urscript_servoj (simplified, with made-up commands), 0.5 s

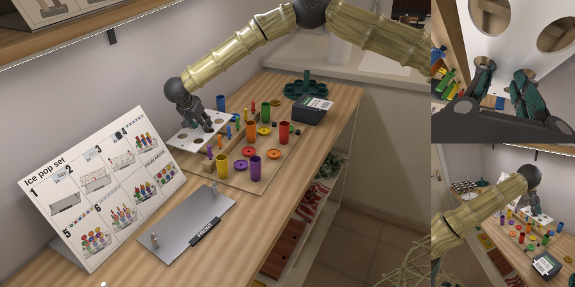R joints 113 16 33 65 -67 -81 -43, 925 -299 944, -11 -49 -87, 97 -24 1, 39. Torso joints 644. Base. Camera 492 711 1616, 29 -76 -58, -95 -30 -8
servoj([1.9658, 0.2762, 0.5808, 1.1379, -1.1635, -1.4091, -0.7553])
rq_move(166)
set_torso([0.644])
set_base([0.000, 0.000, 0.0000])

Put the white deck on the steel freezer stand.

servoj([2.1310, 0.2952, 0.6212, 1.3404, -1.1194, -1.4907, -0.6427])
rq_move(255)
set_base([0.000, 0.000, -0.0002])
